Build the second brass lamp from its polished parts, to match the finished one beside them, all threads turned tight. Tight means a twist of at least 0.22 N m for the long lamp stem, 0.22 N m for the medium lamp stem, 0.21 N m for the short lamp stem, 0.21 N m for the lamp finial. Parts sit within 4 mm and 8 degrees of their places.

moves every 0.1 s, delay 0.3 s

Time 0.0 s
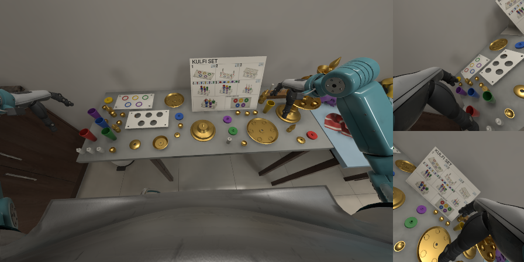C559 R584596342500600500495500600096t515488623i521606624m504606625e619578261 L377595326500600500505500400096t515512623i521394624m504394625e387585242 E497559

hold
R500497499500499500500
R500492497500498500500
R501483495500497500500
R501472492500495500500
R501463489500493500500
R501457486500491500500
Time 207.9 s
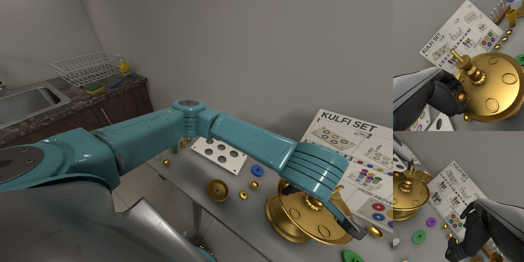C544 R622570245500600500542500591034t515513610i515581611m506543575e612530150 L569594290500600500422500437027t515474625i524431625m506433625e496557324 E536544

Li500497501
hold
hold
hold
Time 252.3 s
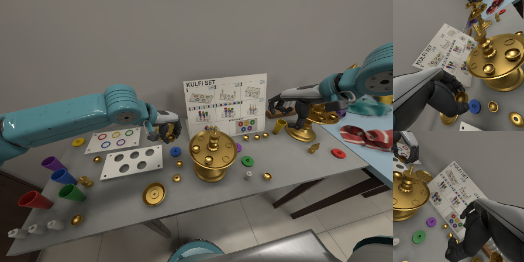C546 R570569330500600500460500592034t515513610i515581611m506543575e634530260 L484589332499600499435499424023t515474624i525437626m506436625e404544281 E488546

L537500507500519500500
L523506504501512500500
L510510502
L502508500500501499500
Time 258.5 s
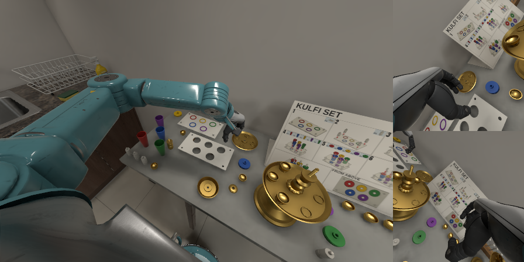C545 R619570260500600500530500595034t515513610i515581611m506543575e621530165 L529594342500600500436500423042t515482624i524425626m506425625e441545333 E529545

L462517531500474501500e483505496
L462519530500475501500e484507496
L462519529501476500500e485507495
L462520530501477500500e486507495
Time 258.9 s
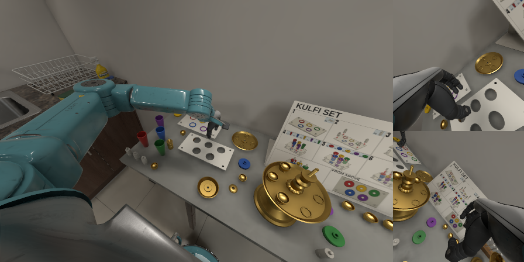C545 R619570260500600500530500595034t515513610i515581611m506543575e621530165 L515601354500600499467499406042t515482624i524425626m506425625e433548331 E529545

L462521529500478501500e489505496
L463522529500480501500
L466521527500482500500
L468520525500484500500
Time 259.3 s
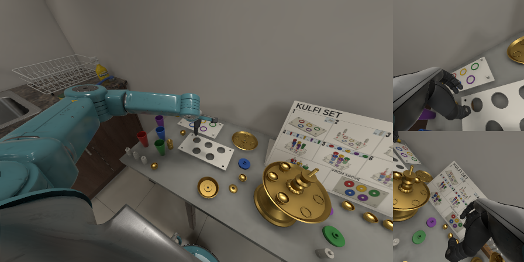C545 R619570260500600500530500595034t515513610i515581611m506543575e621530165 L498609367500600500501500400042t515482624i524425626m506425625e427551329 E529545

L476515519501488500500
L485510512501492500500
L492505506
L497502502500498500500
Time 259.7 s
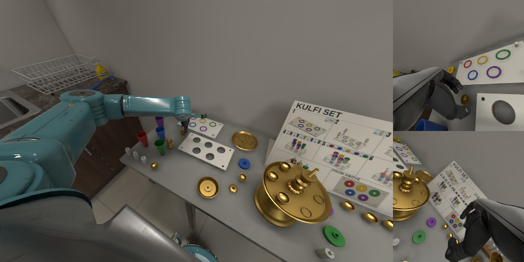C545 R619570260500600500530500595034t515513610i515581611m506543575e621530165 L485618377500600499524499403042t515482624i524425626m506425625e424554328 E529545

hold
hold
hold
L501504500500501500500m500499500
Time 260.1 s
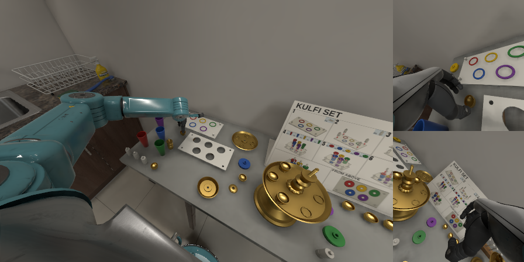C545 R619570260500600500530500595034t515513610i515581611m506543575e621530165 L483619379500600500529500404042t515482624i524425626m506425625e423554328 E529545

L501509500
L500515500
L500518500
L501516500
L501511500
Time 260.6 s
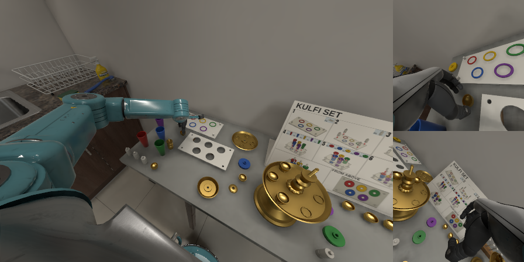C545 R619570260500600500530500595034t515513610i515581611m506543575e621530165 L483623379500600500528500404042t515482624i524425626m506424625e424556327 E529545

L500506500
hold
hold
hold
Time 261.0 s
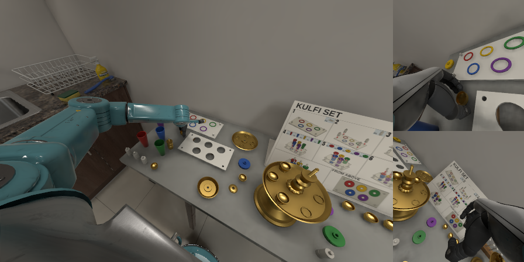C545 R619570260500600500530500595034t515513610i515581611m506543575e621530165 L483628379500600500528500404043t515482624i524425626m506424625e425558327 E529545

E498501
E483502
E454504
E420507
E391510
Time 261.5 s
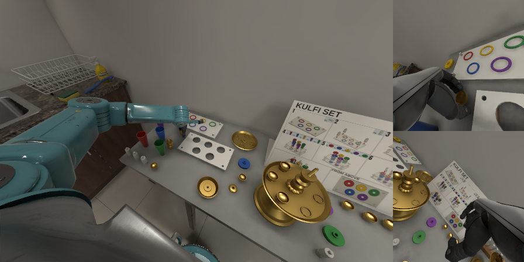C545 R618569265500600500526500596034t515513610i515581611m506543575e624530170 L477628378500600500531500405043t515482624i524425626m506424625e421558324 E527545

E372512
E368513
E378512
E403509
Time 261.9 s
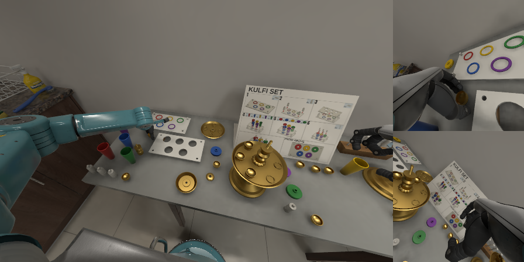C547 R595569307500600500487500599034t515513610i515581611m506543575e637529222 L422627358500600500566500425043t515482624i524425626m506424625e391557286 E504547

E439505
hold
hold
hold
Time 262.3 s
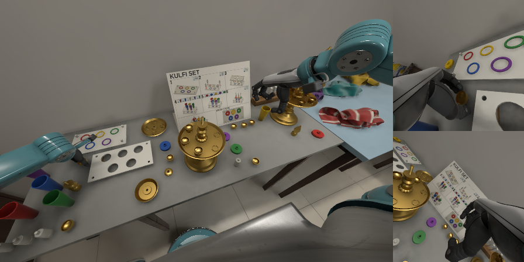C549 R551568341500600500444500583034t515513610i515581611m506543575e627528283 L374626309500600500592500462043t515482624i524425626m506424625e378556232 E478549

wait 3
Lt501498500i500503500m500502500
Lt501495500i500507500m500505500
Lm500505500
Lt500495500i500507500m500505500
